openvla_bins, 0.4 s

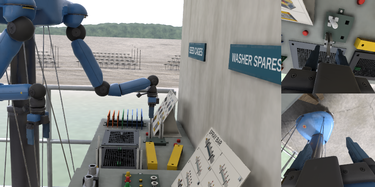R -474 210 1398, -4 98 17, -37 15 -92, 94. L 67 140 1933, -4 99 17, 2 17 -99, 44. Base. Camera 1459, 4 -98 -17

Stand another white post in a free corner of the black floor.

128 128 128 128 128 128 255 126 167 134 128 128 128 120 128 128 128
